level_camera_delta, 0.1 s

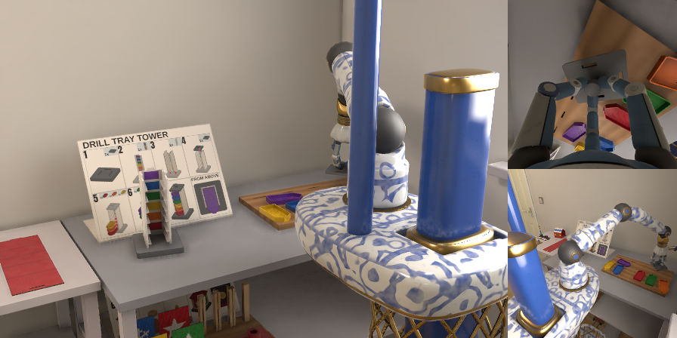R 290 589 1966, -6 99 16, 40 17 -90, 19, tips 0 -17 146, 15 9 145, -15 9 145. Base. Camera 688, 0 29 96, 100 2 0

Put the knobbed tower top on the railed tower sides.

R458476469497481497498t500528483i468481473m533480473 B500500500
